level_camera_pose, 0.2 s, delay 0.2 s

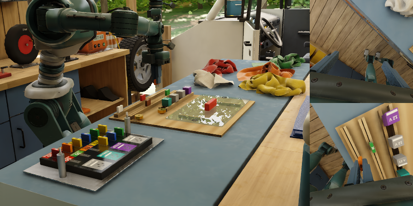R -4 352 1510, 1 100 0, 78 -1 -63, 8. L 4 202 1916, 0 100 0, -3 0 -100, 110. Base. Camera 435, -1 29 96, 100 3 0
R499588628501600500578499437008 L501550729500600500497500400110 B500500500

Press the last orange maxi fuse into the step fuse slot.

R491584603501600500560499420000
